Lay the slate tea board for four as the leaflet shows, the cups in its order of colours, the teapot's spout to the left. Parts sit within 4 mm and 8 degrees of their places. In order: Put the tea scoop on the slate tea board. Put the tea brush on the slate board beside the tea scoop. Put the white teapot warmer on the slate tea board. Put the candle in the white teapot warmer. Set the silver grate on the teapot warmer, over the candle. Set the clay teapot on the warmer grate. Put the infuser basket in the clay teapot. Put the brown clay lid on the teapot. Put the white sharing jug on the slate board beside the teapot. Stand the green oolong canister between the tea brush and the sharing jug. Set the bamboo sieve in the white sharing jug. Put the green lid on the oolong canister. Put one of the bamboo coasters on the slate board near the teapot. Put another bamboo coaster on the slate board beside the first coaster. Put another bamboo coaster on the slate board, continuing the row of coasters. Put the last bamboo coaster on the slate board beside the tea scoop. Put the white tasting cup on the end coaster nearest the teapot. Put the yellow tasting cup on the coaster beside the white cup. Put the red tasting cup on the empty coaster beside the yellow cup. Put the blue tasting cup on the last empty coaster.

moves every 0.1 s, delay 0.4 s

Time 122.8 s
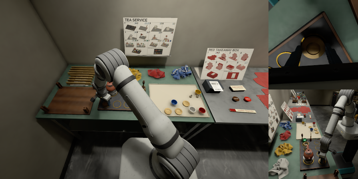C551 R446699369500600500414500551056e485567327

hold
hold
hold
R504489499
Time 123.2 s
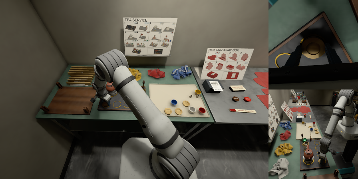C551 R446700369500600500414499551056e485568327

R509477499500500500503
R522474497
R536479495
R546486494
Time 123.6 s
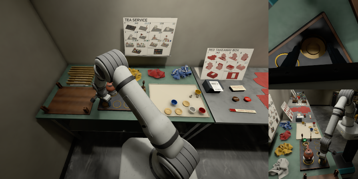C551 R446699369500600500414500551068e485568327

R551492494
R552496494
R552499494
R552501493
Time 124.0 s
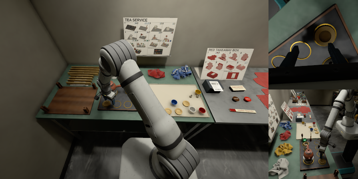C551 R458689368499600500414499551071e492558325

R552501493
R551501493
R551501494
R552501494
